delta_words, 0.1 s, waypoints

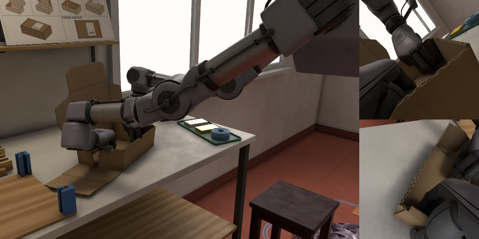R -123 449 1150, 15 93 32, -36 36 -86, 15, tips 15 34 121, 22 62 123, 5 64 123, -12 46 59, -28 42 53. L -213 460 1020, 11 90 43, -22 44 -87, 0, tips 21 -44 80, 21 -52 126, 5 -43 74, -11 -40 66, -27 -37 60. Base. Camera 472, 1 31 95, 100 -3 0

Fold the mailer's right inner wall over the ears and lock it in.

R right 5 down 4 away 5 tipaway 0 open 7t500496503i500504502m500501502r501494507l501495507 L right 7 down 14 near 5 tipnear 1 ccw 1t500500500i499508496r500499500l500500501 B500500500
